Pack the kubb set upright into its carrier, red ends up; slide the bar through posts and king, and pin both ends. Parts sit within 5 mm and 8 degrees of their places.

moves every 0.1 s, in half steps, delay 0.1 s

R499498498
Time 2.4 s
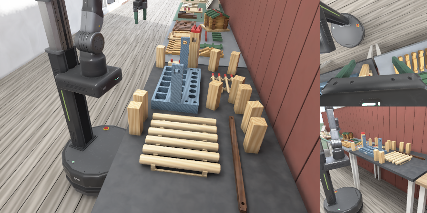C534 R468594646500600500540500592110e418495579

B504498505
B516495516
R503500495 B531490531
B543486545
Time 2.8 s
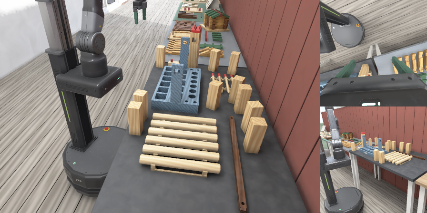C534 R470594645500600500534500594110e422495576

B551484553
B553484555
B549485551
B540487542
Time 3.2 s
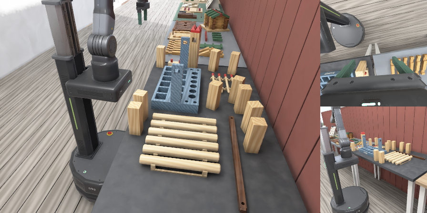C534 R473594642500600500520500598110e437495567

B528491529
B513496514
hold
hold
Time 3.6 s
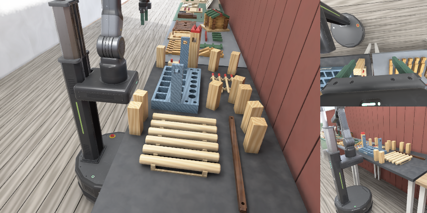C534 R474594641500600500515500599110e442495564

hold
hold
hold
hold
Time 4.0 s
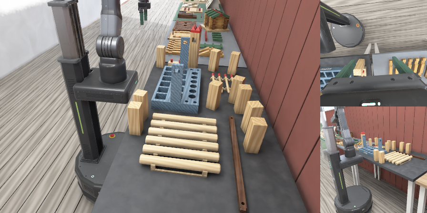C534 R474594641500600500515500599110e442495564

hold
R504496494500500500466
R511496485
R521506475500502500500
R532520463500504500500
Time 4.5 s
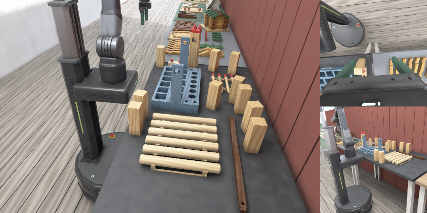C534 R476594639500600500515500599106e443494563

R542538450500506500500
R551550442500508500500
R557556437500508500500
R559556433500508500500
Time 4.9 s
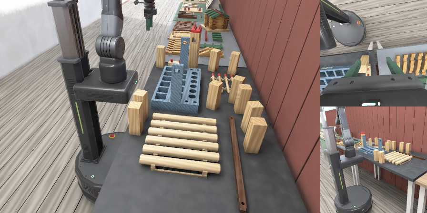C534 R488606625499600500521500598076e446494562

R559552429500508498500
R559546431500508498500
R551538442500508500500
R542530452500506500500
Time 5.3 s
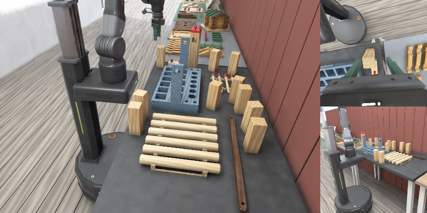C534 R499614613499600500526500596076e452495562

R529518467
R515510477
R506504490
R502502496
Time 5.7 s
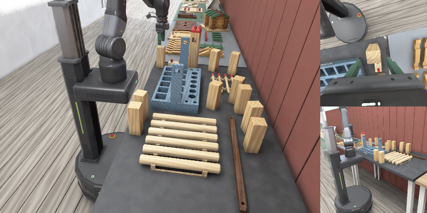C534 R503617609500600500527500596076e454496562

hold
hold
R500498498
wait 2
R500496496
hold
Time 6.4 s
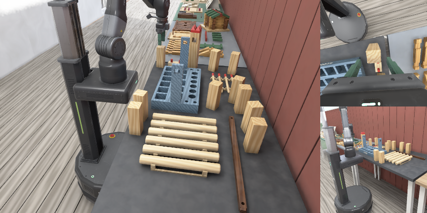C534 R503617609500600500527500596076e454496562

hold
hold
R498506500
R498516500
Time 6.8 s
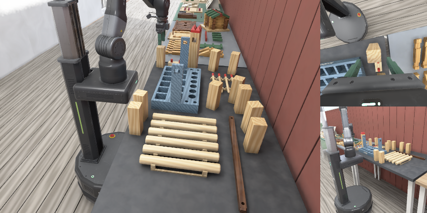C534 R503618609500600500527500596076e454496562

R498528500
R498538500
R498542500
R500540498
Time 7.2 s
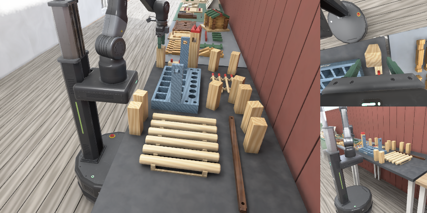C534 R503626609500600500527500596076e457498568

R500530498
R500518498
R498508498
hold
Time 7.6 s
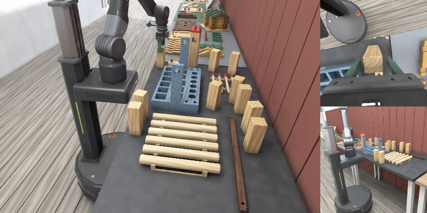C534 R503630609500600500527500596076e459499571

hold
R500498498500500498460
R500498498500500498460
R500500498500500500460
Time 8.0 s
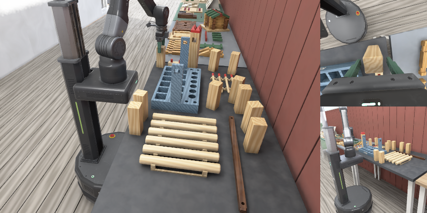C534 R503630609501600500527500596076e459499571

hold
R500500498500500500460
R500498498502500500460
R500498498502500500490
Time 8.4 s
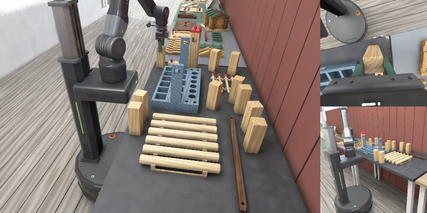C534 R503630609500600500527499596050e459499571

R500498498500502500490
R498498498500502500490
R498498498500500500500
R500498498
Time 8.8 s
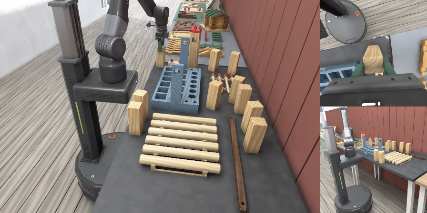C534 R503630609500600500528500596050e459499571

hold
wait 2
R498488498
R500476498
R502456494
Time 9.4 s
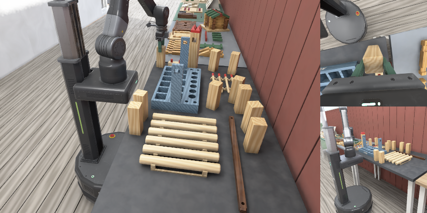C534 R503629609500600500528500596050e458498569

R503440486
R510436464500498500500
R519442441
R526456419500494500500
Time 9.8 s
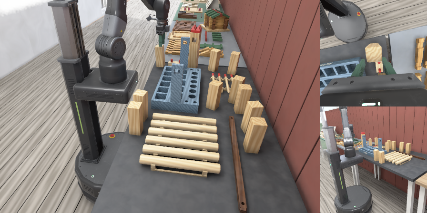C534 R505617604500600500527499596051e453494558

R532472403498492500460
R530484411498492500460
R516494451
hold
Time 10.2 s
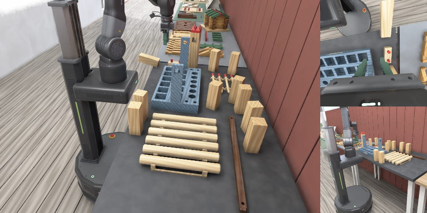C534 R511611586500600501522499597023e451493549

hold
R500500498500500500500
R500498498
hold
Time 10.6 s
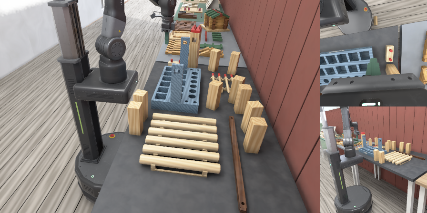C534 R511611586500600500522500598000e451493549

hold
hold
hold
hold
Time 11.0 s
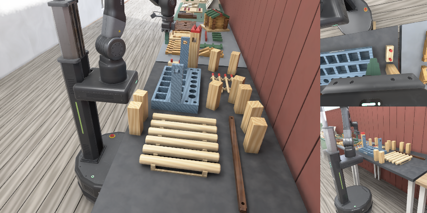C534 R511611586500600500522500598000e451493549

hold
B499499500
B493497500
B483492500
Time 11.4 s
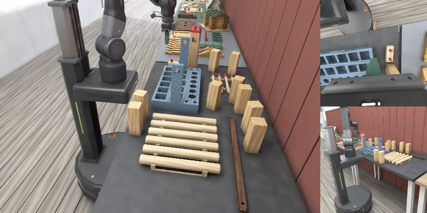C534 R511611586500600500522500598000e450493549

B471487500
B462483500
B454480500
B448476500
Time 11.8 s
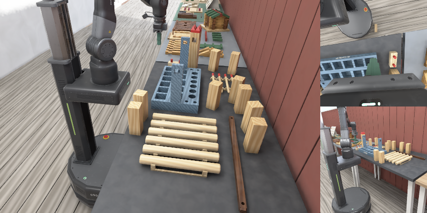C534 R494611581500600500522500598000e433492544

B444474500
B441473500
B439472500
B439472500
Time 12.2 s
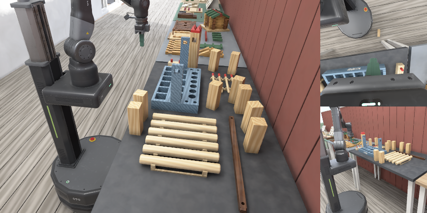C534 R467611573500600500522500598000e407493537

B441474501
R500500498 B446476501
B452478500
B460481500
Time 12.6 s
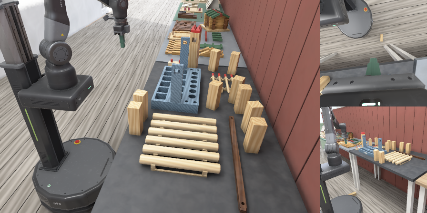C534 R442611566500600500522500598000e382493529

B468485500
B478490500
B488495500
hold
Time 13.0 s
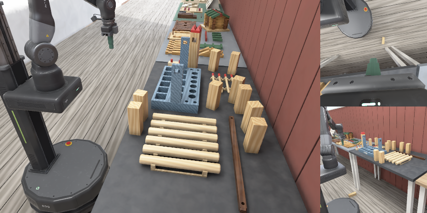C534 R431611563500600500522499598000e371493526

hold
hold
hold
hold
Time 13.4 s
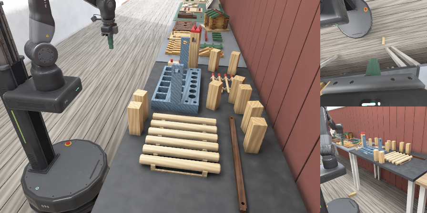C534 R432611563500600500522500598000e371493526

R500500498
R500506498
R500512498e500514500
R500518500e498524498
R498524498e498530498
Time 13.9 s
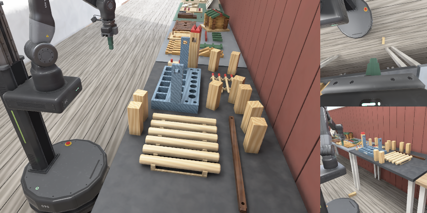C534 R432613563500600500522500598000e371495526

R498530498e498532500
R500538498e500538500
R500544500e502542502
R500548500e504544504
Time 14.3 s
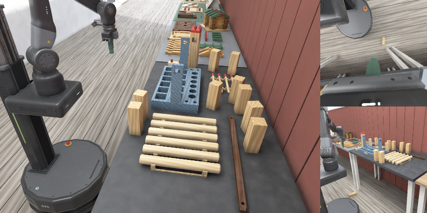C534 R432621563500600500522500598000e372503527

R500550498e504544504
R500548498e502544502
R498544498e500544500
R498540498e498542498
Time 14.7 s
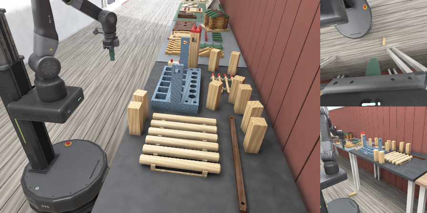C534 R432631563500600500522500598000e372513527

R500540498e500542498
R500540498e500542500
R500542498e500542500
R500544498e500542500
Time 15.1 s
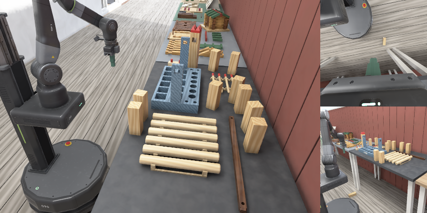C534 R432640563500600500522500598000e372522527

R500542500e500542500
R498540500e500542500
R498540498e500540500
R500540498e500540500
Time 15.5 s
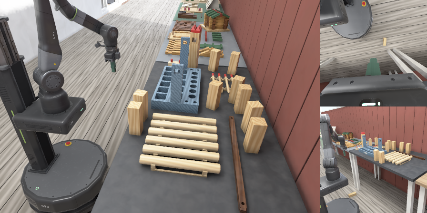C534 R431650563500600500522500598000e372531527

R500538498e500540500
R500538500e500540500
R500538500e500540500
R500540498e500540500
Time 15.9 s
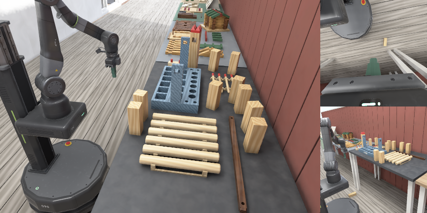C534 R432659563500600500522500598000e372539527

R500540498e500540500
R500538498e498540498
R500538500e498542498
R498542500e500542500
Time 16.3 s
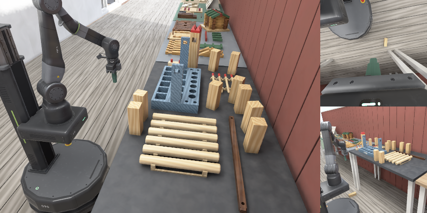C534 R432667563500600500522500598000e372548527

R498542498e500542500
R500540498e500542498
R500540498e500542500
R500540500e500540500
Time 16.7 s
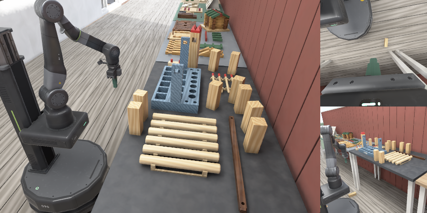C534 R432676563500600500522500598000e372557527

R500540500e500540500
R500542498e500542500
R500542498e500542500
R500540498e500542500
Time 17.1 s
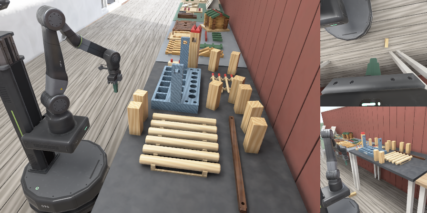C534 R432686563500600500522500598000e372566527

R498538500e498540500
R498538500e498540498
R500542498e500542500
R500542498e500542500
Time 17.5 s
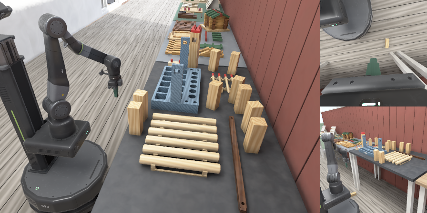C534 R431695563500600500522500598000e372575527

R500542500e500542500
R500540500e500542500
R500542498e500542500
R500538498e498542498
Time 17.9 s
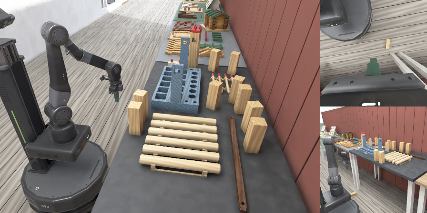C534 R432704563500600500522500598000e372584527

R500534500e496542496
R500526500e494536494
R498520498e496526496
R500514498e498516498
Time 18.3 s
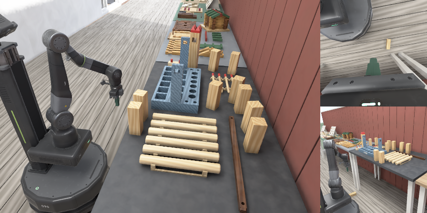C534 R431710563500600500522500598000e371592526

R500508500
hold
hold
hold
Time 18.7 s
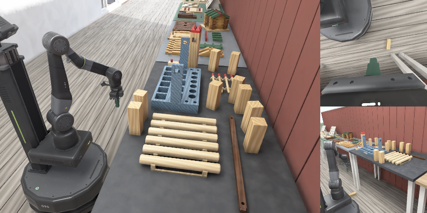C534 R431711563500600500522500598000e371593526

R500502502498496500540
R502506508498492500540
R503520514496486502540
R505534520492480502540
R507548524488474503540
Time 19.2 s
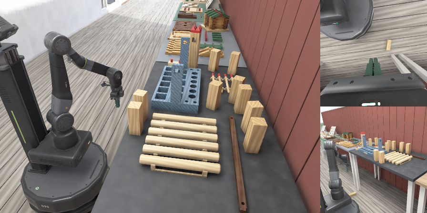C534 R432714565499600498514503599023e375594532

R507556526488468503540
R505558528486466503527
R507558528486466503500
R507556526486464505500
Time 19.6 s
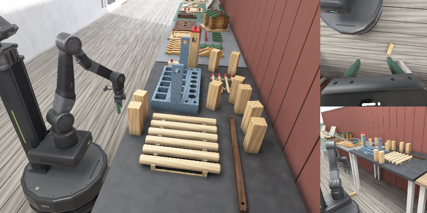C534 R433726571499599487491513599080e385600546

R507556524486464505500
R507554524488464503500
R509554522488466503500
R507552522486466503500
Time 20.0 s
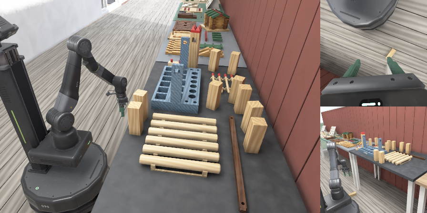C534 R435738577501597477465522591080e392608560

R507552524486464503500
R507550524486464505500
R509550522486466505500
R511550524488466503500
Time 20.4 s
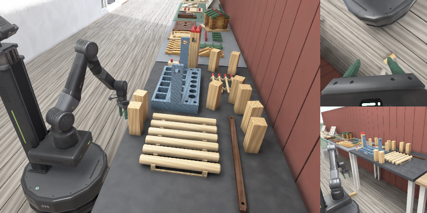C534 R437751582506594466439530573080e396618572

R511548524488464503500
R511548524486464503500
R511548524486464503500
R511548526488464503500
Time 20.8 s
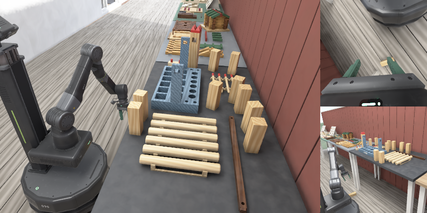C534 R439760587513591460423535554080e398628583

R511546526488466505500
R513546525486466505500
R513546525486464503500
R513546525486464503500
